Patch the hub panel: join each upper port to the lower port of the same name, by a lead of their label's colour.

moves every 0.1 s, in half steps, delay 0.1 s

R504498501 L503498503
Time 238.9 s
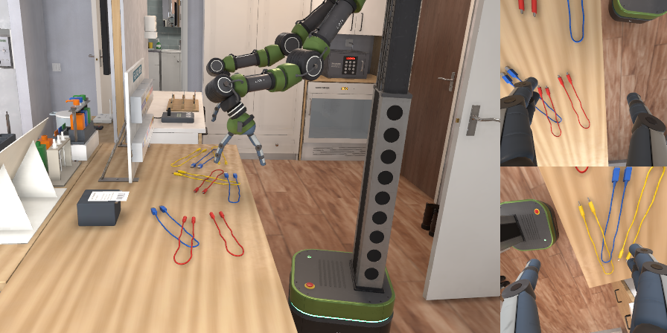C518 R485608748500600500401500512126t500425646i512574647m488574647e548526773 L499609600500600500599500488126t500575645i512426647m488426647e552536649

hold
hold
hold
L502496501
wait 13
R504500506497498503500t500501500i500499500m500499500 L502494505499502504500t500499500i500501500m500501500
R506516524483488513500t500509500i500491500m500491500 L495480519496510516500t500491500i500509500m500509500
R511532546465476526500t500512500i500488500m500488500 L486462538495520530500t500488500i500512500m500512500
R524538568451460542500t500511500i500489500m500489500 L481446563499538542500t500489500i500511500m500511500
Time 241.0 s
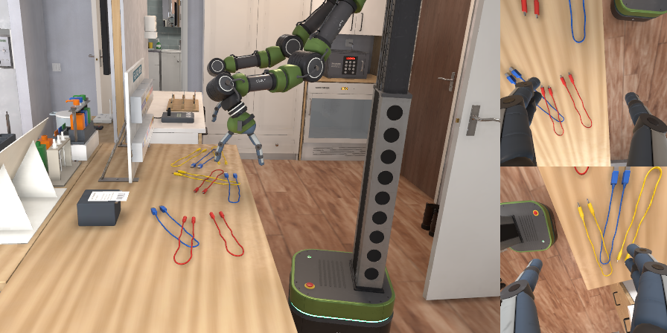C518 R485611750495600492400496507115t500433646i512565647m488565647e552531776 L498607601494600499598506484115t500567646i512434647m488434647e556539653

R536530581445450552500t500510499i500490499m500490499 L479434586504554548500t500489500i500511500m500511500
R554510586446440561500t500511500i500489500m500489500 L484428603510570548500t500489500i500511500m500511500
R566488586453436566500t500511500i500489500m500489500 L489426607513582545500t500489500i500511500m500511500
R579462582462432569500t500512500i500488500m500488500 L498428606513590539500t500489500i500511500m500511500
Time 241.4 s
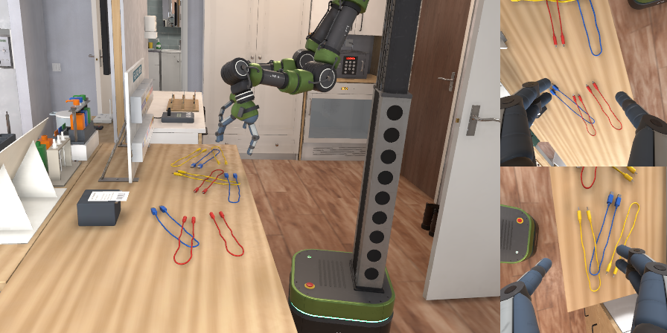C518 R490614761476590463406469487092t500445646i512554647m488554647e569544786 L494598614472596507586528458092t500555646i512446647m488446647e567547661

R586440578471430573500t500511496i500489495m500489495 L505428604508594535500t500489497i500511496m500511496
R590422575481426574500t500511492i500489491m500489491 L515430599505596532500t500489493i500511492m500511492
R591410576491426576500t500513485i500487485m500487485 L523432596500596530500t500488486i500513485m500513485
R588402579503424573500t500512487i500488488m500488488 L531434590496598528500t500488486i500512487m500512487
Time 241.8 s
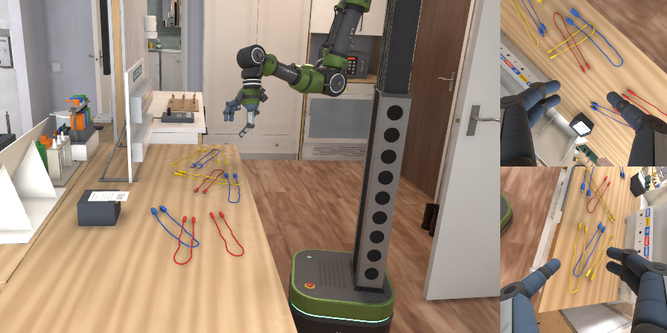C518 R504603775463567436441430461057t500462638i512536638m488536638e600554793 L495585633464588531542546422058t500539639i512463639m488463639e580552670

R585400582514424571500t500511492i500489493m500489493 L537436584490598526500t500489491i500511492m500511492
R577400588526424569500t500510497i500490498m500490498 L541438575484598526500t500489496i500510497m500510497
R570404594535426566500t500511499i500494499m500494499 L542440566480596525500t500491499i500511500m500511500
R562410604546428561500t500506500i500495500m500495500 L543444558476594525500i500505500m500505500
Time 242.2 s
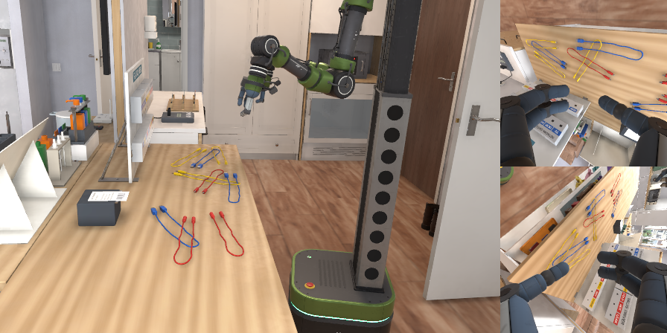C518 R515588786466560428485421441034t500474630i512525631m488525631e612555792 L500576644470586542496543410034t500527630i512475631m488475631e586554674

R554416614554430556500t500505500i500495500m500495500 L542446549471594526500t500495500i500505500m500505500
R548420624563432549500t500506497i500494498m500494498 L542446543465592526500t500497499i500502499m500502499
R545424634570436543500t500502500i500497500m500497500 L538446535460590528500t500490495i500507497m500507497
R541430638572444535500t500506497i500495498m500495498 L535448528458584527500t500497498i500503499m500503499
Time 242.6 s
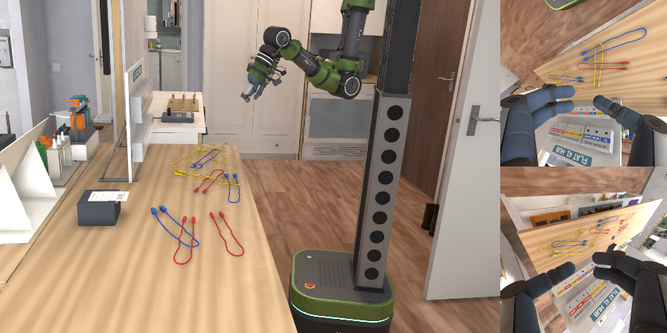C518 R524574807473574438538449423019t500482628i512518630m488518630e616555790 L507567653481590539441521422020t500519628i512482630m488482630e595555679

R537434637573450529500t500498501i500500501m500500501 L529454519461574526500t500493497i500506498m500506498
R535442626567458520500t500498501 L519466511472552519500t500503503i500498502m500498502
R532448612561466514500 Lt500504503
R526456591550476508500
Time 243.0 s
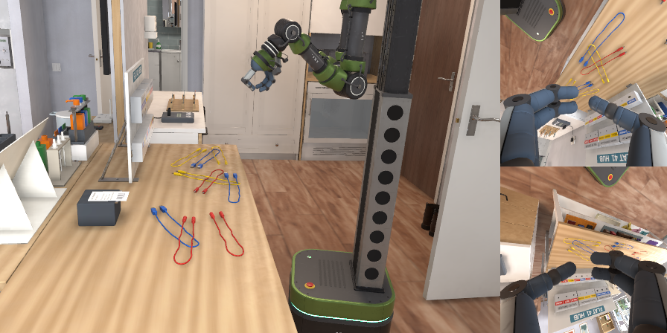C518 R530564828475589462562485423020t500481629i512518631m488518631e614555791 L510561655481594529417501444017t500518629i512483630m488483630e600555681

R521466570539482504500 L503498499497504501500t500502501i500498500m500498500
R513476545525490503500 L503498499
R509488522
R505494508506498500500
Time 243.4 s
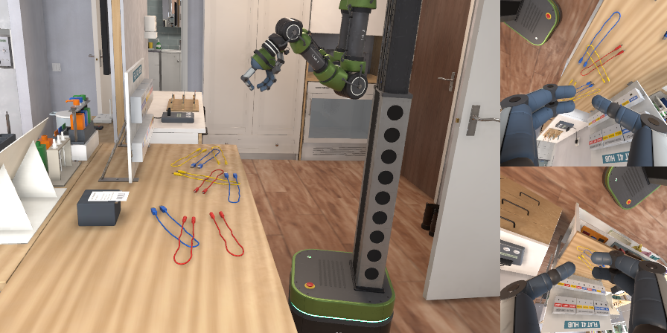C518 R532560837475594475568498427020t500481629i512518631m488518631e613555792 L510561655481594528416500445020t500519629i512482630m488482630e600555681

hold
hold
hold
hold
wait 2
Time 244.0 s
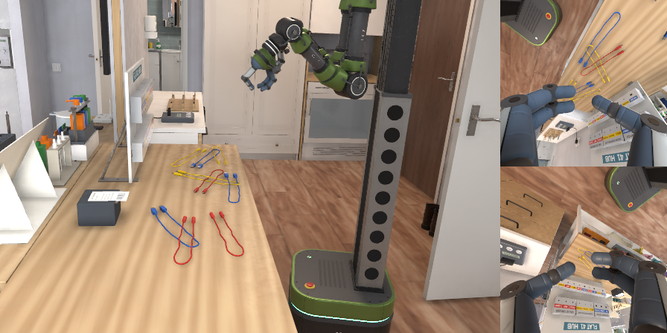C518 R532560838476594477568500427020t500481629i512518631m488518631e613555792 L510561655481594528416500445021t500519629i512481630m488481630e600555682

R504498499 L504498499
hold
hold
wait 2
B503499502
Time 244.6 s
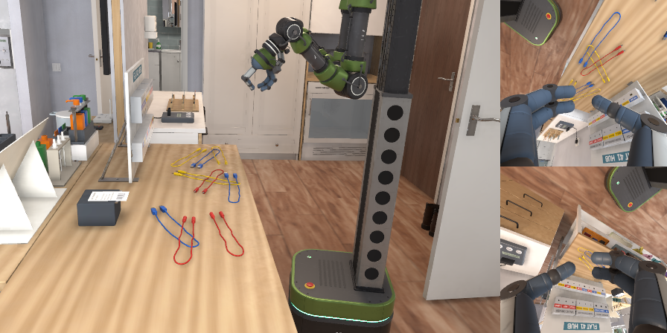C518 R532560838476594477568500427020t500481629i512518631m488518631e613555792 L511560655481594528416500445021t500519629i512481630m488481630e600555682

B510495507
B522491514
L496500505 B533486521
B542482527
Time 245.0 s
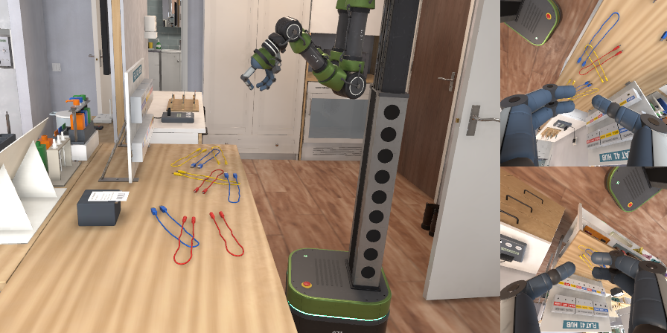C518 R525559838476594476571500429020t500481629i512518631m488518631e607555794 L509560654480594528418499443021t500519629i512481630m488481630e597555683

B549479531
B554478534
B555478535
B553479534
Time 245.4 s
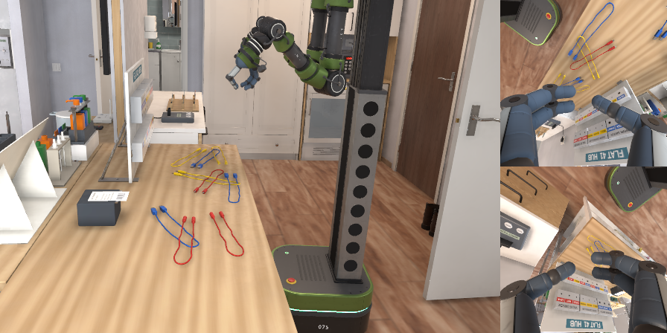C518 R488560840479594473578499437020t500481629i512518631m488518631e574555805 L492560656478594525425500434021t500519629i512481630m488481630e577555694

B549480532
B543483528
B535486523
B525489516
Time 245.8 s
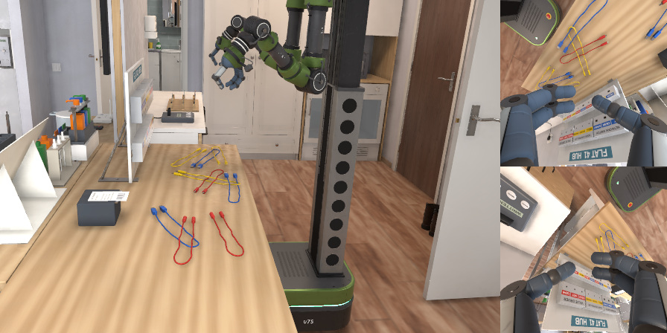C518 R461560837482594472583499444020t500481629i512518631m488518631e550555809 L481560654476594523431500428021t500519629i512481630m488481630e563555700

B514494509
hold
hold
hold
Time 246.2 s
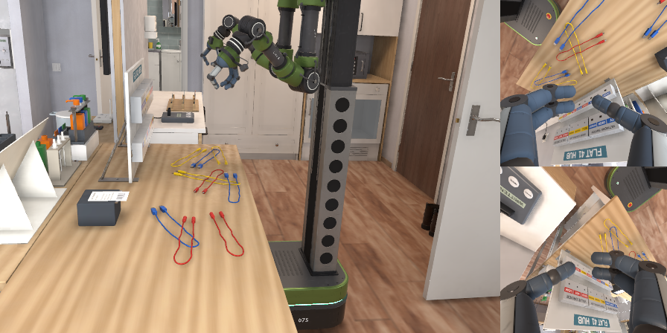C518 R457560836482594471584499446020t500481629i512518631m488518631e546555810 L480560654475594523432500427021t500519629i512481630m488481630e560555701

hold
hold
hold
hold
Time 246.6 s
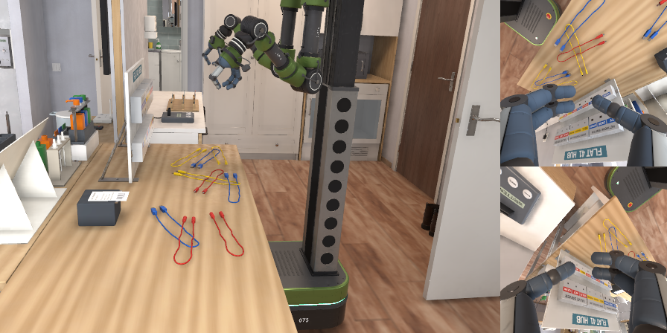C518 R457560836482594472584500446020t500481629i512518631m488518631e546555810 L480560653475594523432500427021t500519629i512481630m488481630e560555700

hold
R507498500499500502500
hold
hold
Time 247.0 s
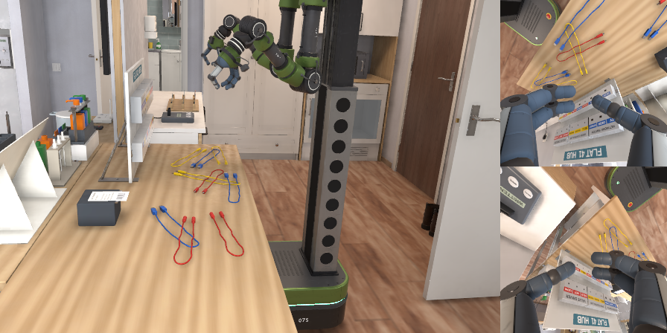C518 R457560836482594471584500446020t500481629i512518631m488518631e546555810 L479560653475594523432500427021t500519629i512481630m488481630e560555700

hold
hold
hold
R502508501e500508500 L503508499e500508500
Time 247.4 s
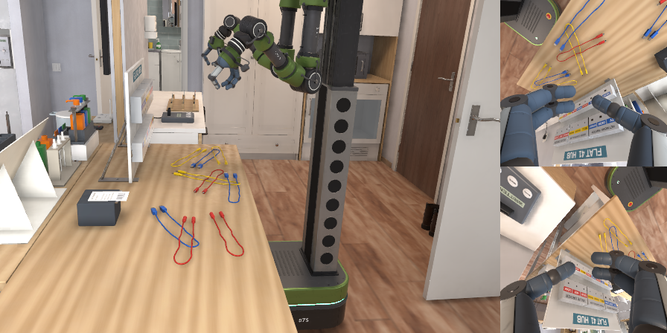C518 R457560836482594471584500446020t500481629i512518631m488518631e546555810 L479560653475594523432500427021t500519629i512481630m488481630e560555700

R504522501e500524500 L504524501e500524500
R504542501e503542499 L504542501e502542501
R504558501e504552498 L503558499e503552502
R502564501e505556496 L502564501e505556503
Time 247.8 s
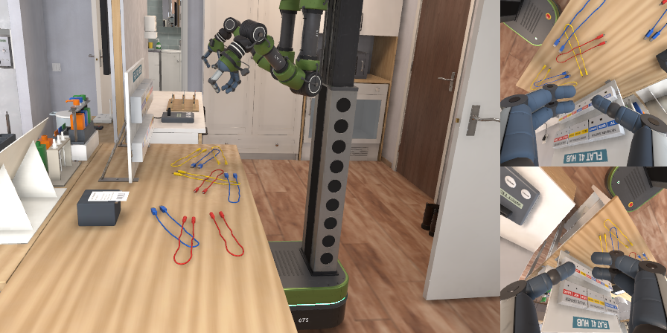C518 R457566836482594471584500446020t500481629i512518631m488518631e546560810 L480566653475594523432500427021t500519629i512481630m488481630e560560701

R500562500e504556498 L502562501e503556502
R502550501e496556502 L502550501e497556498
R503530499e493544503 Le493544496
hold
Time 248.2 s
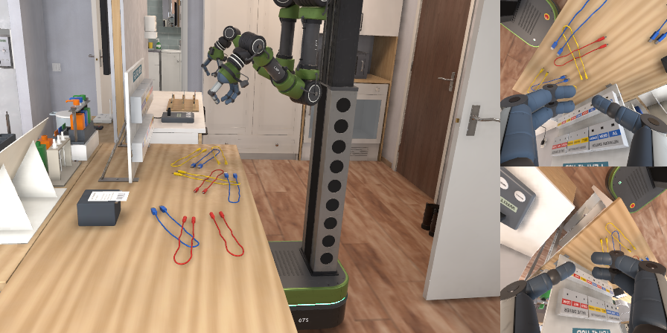C518 R457574836482594471584500446020t500481629i512518631m488518631e547567810 L480574653475594523432500427021t500519629i512481630m488481630e561567701

hold
L503502499
hold
hold
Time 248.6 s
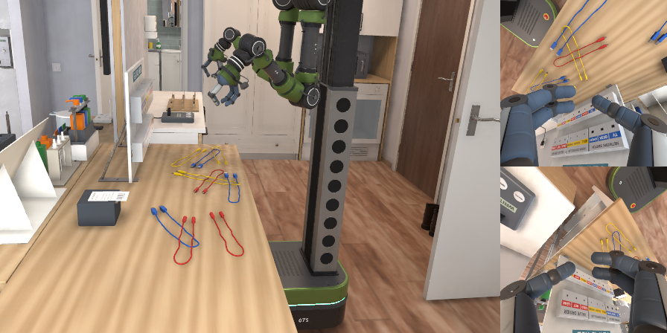C518 R457575836482594471584500446020t500481629i512518631m488518631e546570810 L480575653475594523432500427021t500519629i512481630m488481630e560570700

hold
R501520481500508500500
R498540460501516498500
R496556442502534497500
R494560433502550497500
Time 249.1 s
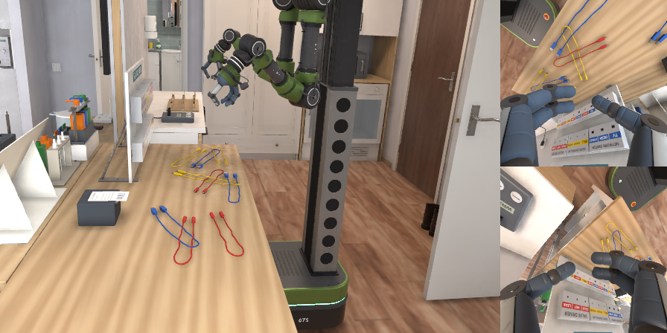C518 R456578834481594472582499443020t500481629i512518631m488518631e548570809 L480575653475594523432500427021t500519629i512481630m488481630e560570700

R495560436504562498500
R495556439505568496500
R495554443505572496500
R494550445505576496500
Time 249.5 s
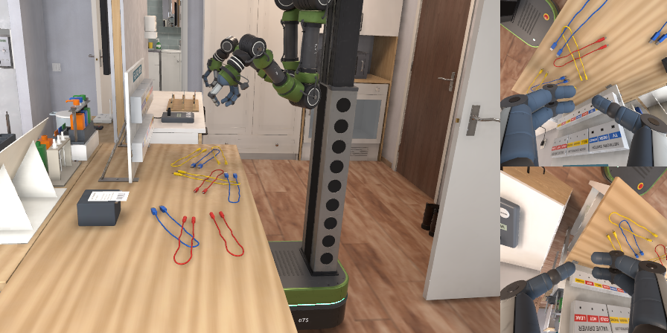C518 R455587823476595480561498421020t500481629i512518631m488518631e557570808 L480575653475594523432500427021t500519629i512481630m488481630e560570700

R494552445503580495500
R492552444503584495500
R492550444501586496500
R492550444498586499500
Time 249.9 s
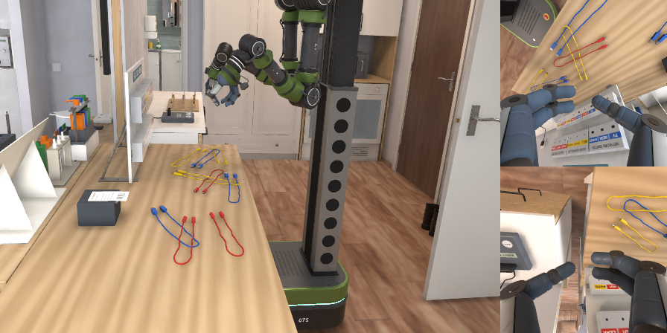C518 R454596814474596492523499403020t500481629i512518631m488518631e554570811 L480575653475594523432500427021t500519629i512481630m488481630e560570700

R495552443493576510500
R496554445489566524500
R498554446482562531500
R499554448470562533500
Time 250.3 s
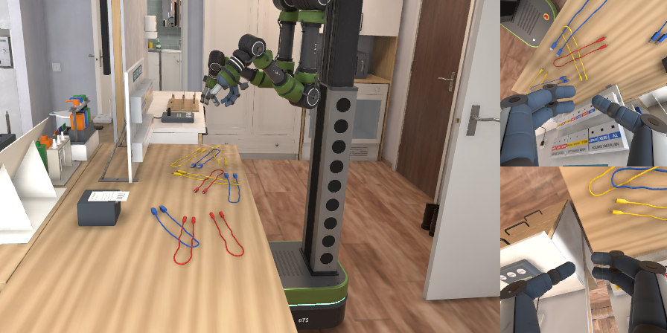C518 R452604805469595502480496402020t500481629i512518631m488518631e547570810 L479576653475594523432500427021t500519629i512481630m488481630e560570700

R499550451463566530500
R499548456456568526500
R496544459452572521500
R495540461451574515500
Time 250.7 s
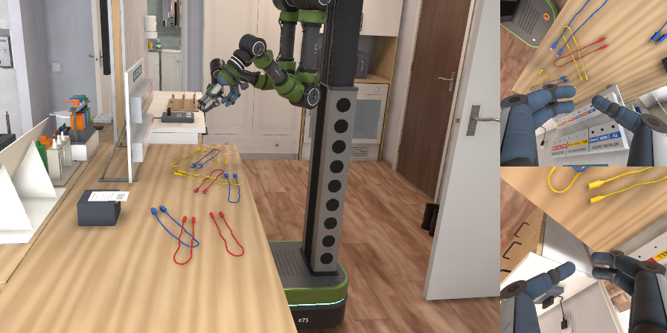C518 R452613797454589500451474417020t500481629i512518631m488518631e550570811 L480575653475594523432500427021t500519629i512481630m488481630e560570700

R496538463451576508500
R496536463453578502500
R496538463456578494500
R497540462460578488500
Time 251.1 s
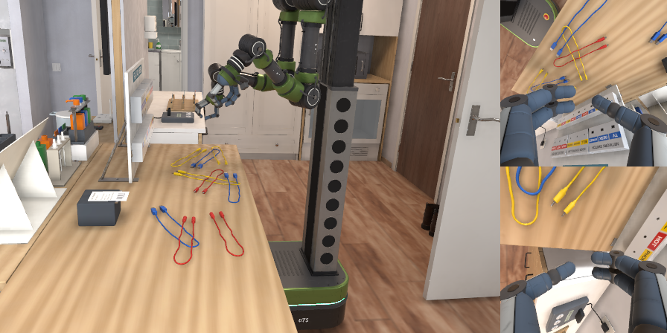C518 R450619791447585498426453453020t500481629i512518631m488518631e549570811 L480575653475594523432500427021t500519629i512481630m488481630e560570700

R495542461463578480500
R493546457466578475500
R491552453473576465500
R489562449479572457500
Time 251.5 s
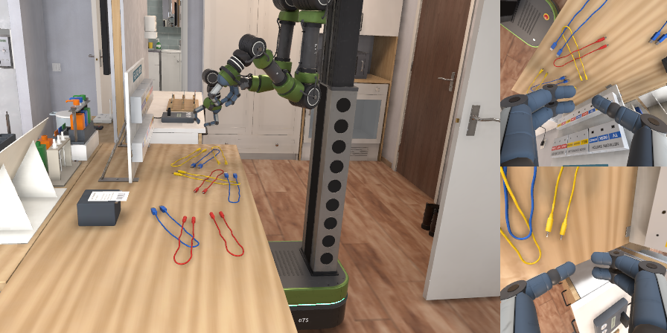C518 R449627783456590502410456505020t500481629i512518631m488518631e539570808 L480575653475594523432500427021t500519629i512481630m488481630e560570700

R489572452489560449500
R490578457496546445500
R494572469504526447500
R498560482507510457500
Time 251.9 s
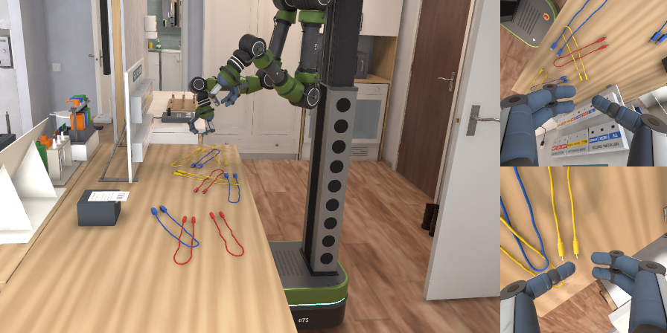C518 R448638776480598506408479534020t500481629i512518631m488518631e525568804 L480575653475594523432500427021t500519629i512481630m488481630e560570700

R503540492506500470500
R504522501504498483500
hold
R503502502
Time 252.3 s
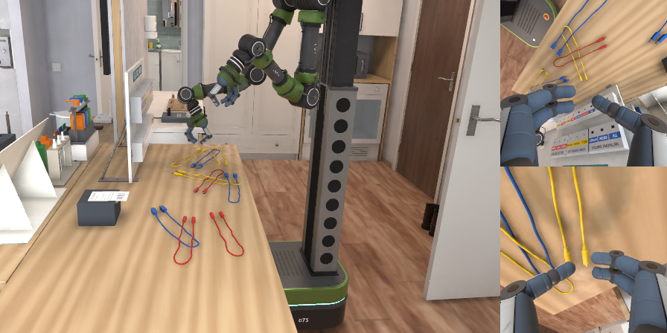C518 R448646774500600510407496538020t500481629i512518631m488518631e511563799 L479576653475594523432500427021t500519629i512481630m488481630e560570700

hold
hold
hold
R500510507499498497500t500501499i500499499m500499499
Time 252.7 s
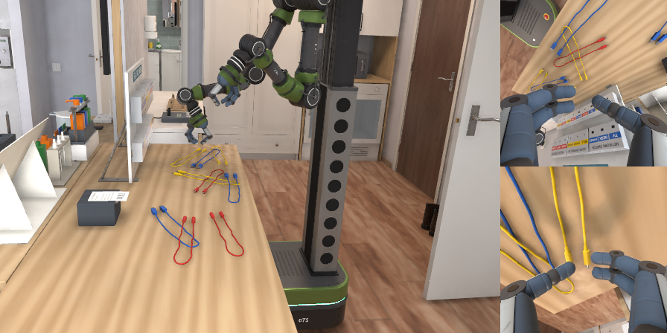C518 R448646774501599510407497537020t500481629i512518631m488518631e510562799 L480575653475594523432500427021t500519629i512481630m488481630e560570700

R498522513498498496500t500506497i500495498m500495498
R498530518498498496500t500502499i500498499m500498499
R495534518498498496500t500507497i500495498m500495498
R498536513t500499502i500501501m500501501
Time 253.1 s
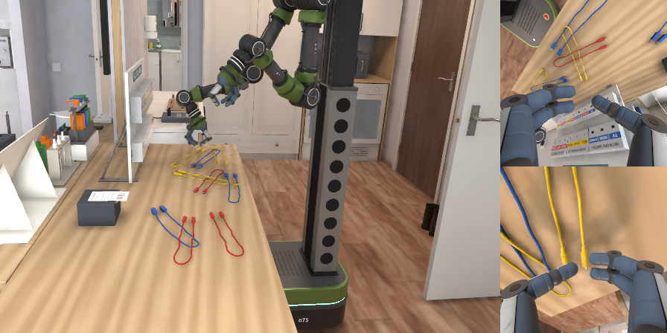C518 R448650776503600509407499536013t500485627i512515629m488515629e506561799 L480575653475594523432500427021t500519629i512481630m488481630e560570700

R500536507
R502530504
R503524502
R502516501
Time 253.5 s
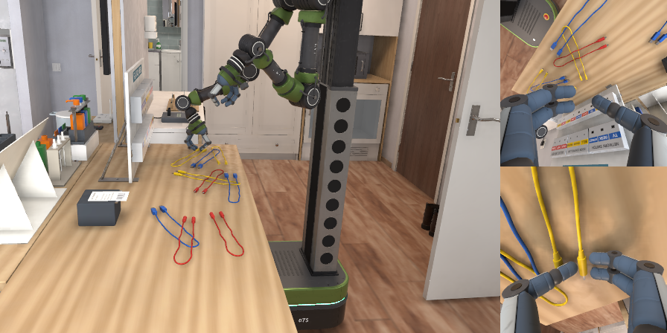C518 R447655777504600509407500536015t500484629i512516630m488516630e502558798 L480575653475594523432500427021t500519629i512481630m488481630e560570700

R502514501t500499501
hold
Rt500498502
Rt500498503i500501502
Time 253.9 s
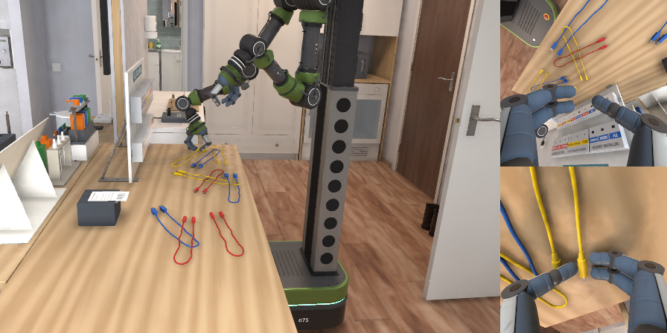C518 R447656777504600508407500536015t500484628i512516629m488516630e501558798 L480575653475594523432500427021t500519629i512481630m488481630e560570700

hold
Rt500500501i500500501m500499500
Rt500503500i500498500m500496499
Rt500506498i500496499m500494498
hold
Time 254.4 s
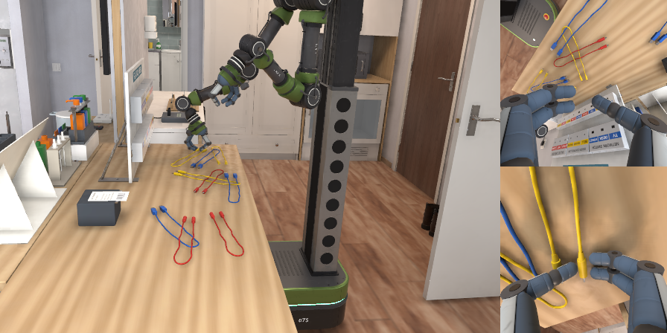C518 R447656777504600508407500536012t500485627i512515628m488514630e501558798 L480575653475594523432500427021t500519629i512481630m488481630e560570700

Rt500503500
Rt500497503i500501503m500501501
R506506502t500496504i500502503m500502501
R506504502
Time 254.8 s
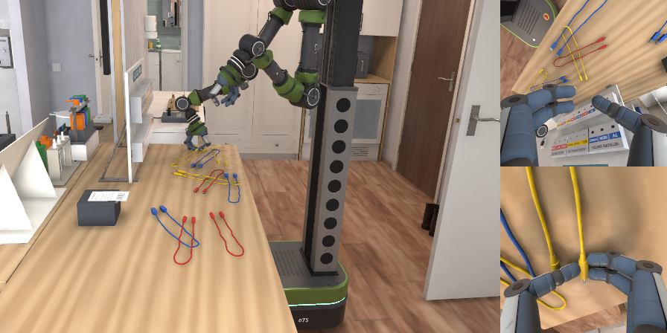C518 R447656777503600508407500536008t500488626i512513627m488512629e501558798 L480575653475594523432500427021t500519629i512481630m488481630e560570700

Ri500503503
hold
hold
hold
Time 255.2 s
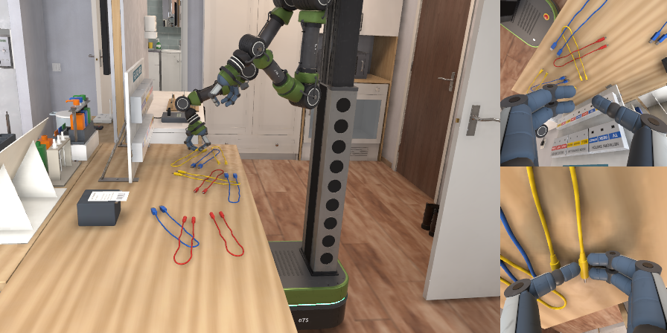C518 R447656777503600509407500536009t500487626i512513628m488514630e501558798 L480575653475594523432500427021t500519629i512481630m488481630e560570700

Rt500498502i500501502m500499500
Rt500500501i500499501m500497499
Rt500501500i500498500
Rt500502500m500497499
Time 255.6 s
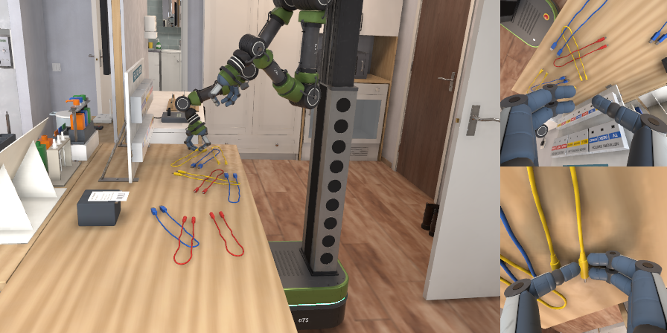C518 R447656777503600509407500536009t500487627i512513628m488513630e502558798 L480575653475594523432500427021t500519629i512481630m488481630e560570700

R505500503i500497500
R503492502
R503482502
R503472502
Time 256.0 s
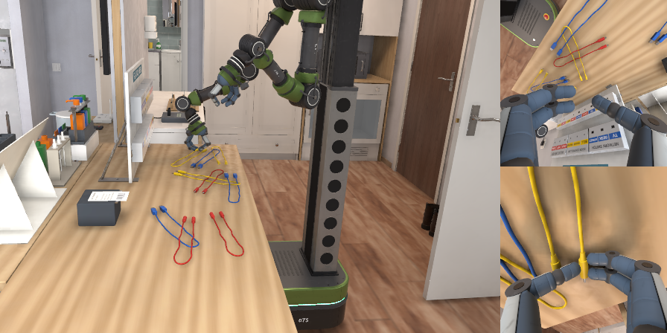C518 R447656777503600509407500536007t500488627i512513629m488512630e502558798 L480576653475594523432500427021t500519629i512481630m488481630e560570700

R503466502i500498500m500499500
R502462501
R502464501
R502468501i500498499m500498500
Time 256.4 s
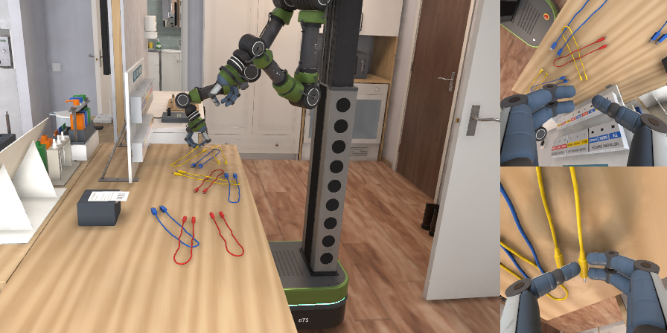C518 R447651777503600509407500536008t500488627i512512630m488512630e505560799 L480575653475594523432500427021t500519629i512481630m488481630e560570700

R502474501
R502480501
Ri500497498
hold
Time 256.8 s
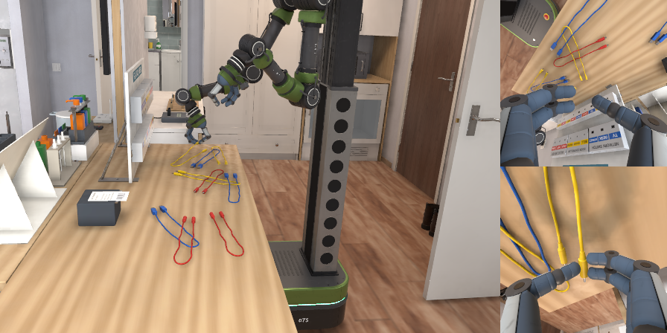C518 R447647777503600509407500536007t500488627i512512630m488512631e507561800 L480575653475594523432500427021t500519629i512481630m488481630e560570700

hold
hold
R502478501497498515500t500503499
R499456502494496530500t500505498i500496498m500497499
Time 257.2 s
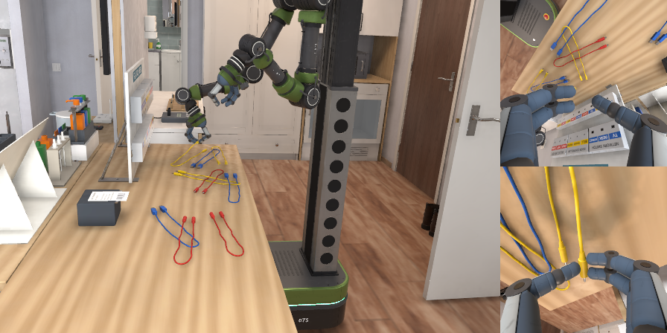C518 R447646777504600509407500536007t500487627i512512629m488512631e508561800 L480575653475594523432500427021t500519629i512481630m488481630e560570700

R498434506493484546500
R496424509497468554500t500505497i500495497m500496498
R494422513505452554500t500506497i500494497m500495498
R489424512512440549500t500506496i500493497m500494497
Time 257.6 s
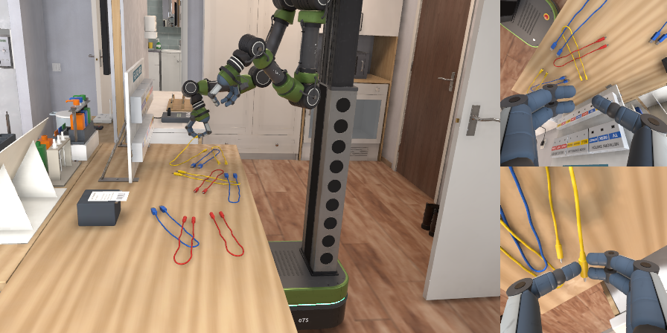C518 R446638778483598505406482530006t500489627i512512629m488512631e521567803 L480575653475594523432500427021t500519629i512481630m488481630e560570700

R488432511518434541500t500507496
R488438511524430536500
R491444510529428529500t500504498i500495497m500496498
R491448510533428522500
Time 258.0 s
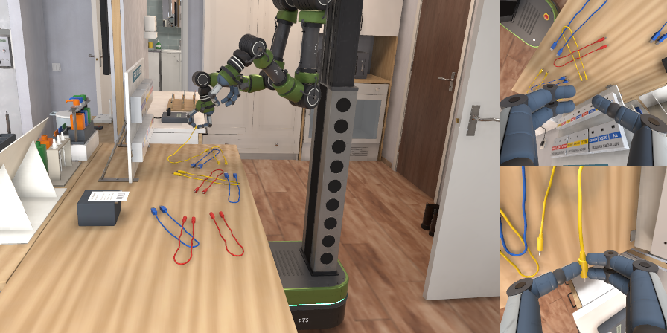C518 R443627779458591502409458495005t500489627i512511630m488511631e533569805 L480575653475594523432500427021t500519629i512481630m488481630e560570700

R491450510538428516500
R491450510540428512500
R489450509543428507500
R489450509545430501500
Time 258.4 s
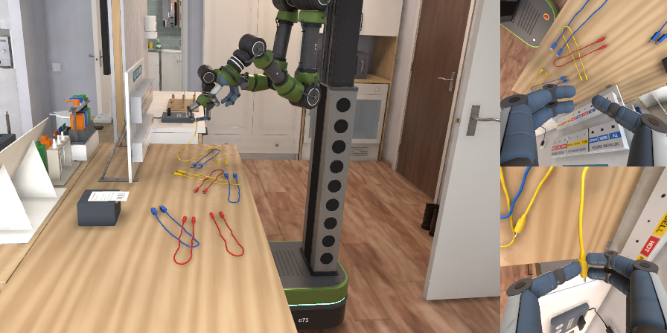C518 R441619781448585500425454452006t500489627i512511629m488511631e537570806 L480575653475594523432500427021t500519629i512481630m488481630e560570700

R489448509547432495500
R486444510547434491500t500505497i500494497
R483438510548434486500t500506497
R482430512546436483500t500507496i500493496m500495498
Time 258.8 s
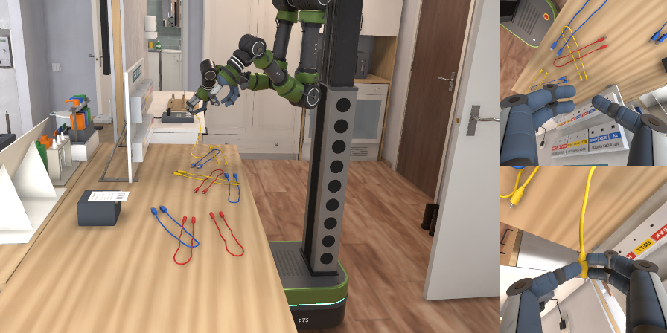C518 R439611782448586501450471418006t500489627i512511629m488511631e536570805 L480575653475594523432500427021t500519629i512481630m488481630e560570700

R480422515539440478500
R476412518532444478500t500507496i500492496m500494498
R474408521521446483500t500504498i500494497m500496499
R475408519513448492500
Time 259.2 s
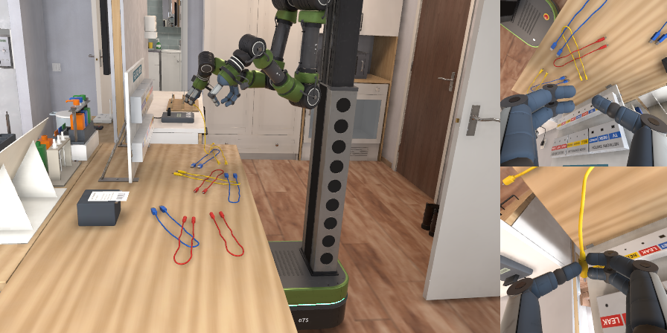C518 R436599784457590504480494402005t500489627i512511629m488511631e531569802 L480575653475594523432500427021t500519629i512481630m488481630e560570700

R479420520505460496500
R484434516
R491456510502488501500t500504499i500498500m500495497
Rt500504499i500498501m500495497
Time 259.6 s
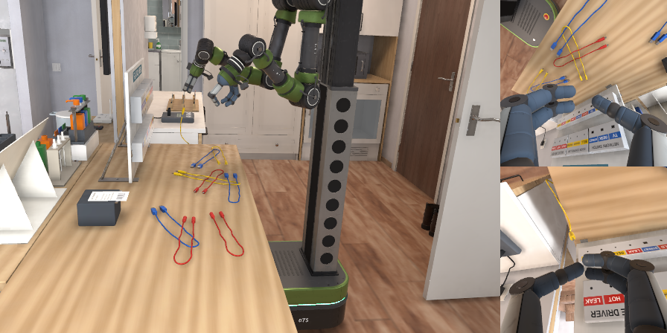C518 R432586787460592498503500400000t500492626i512506627m488508630e528568802 L480575653475594523432500427021t500519629i512481630m488481630e560570700

Rt500500504i500499504m500497501
Rt500500504
Rt500497502i500501501m500501501
Rt500503498i500497498m500497498
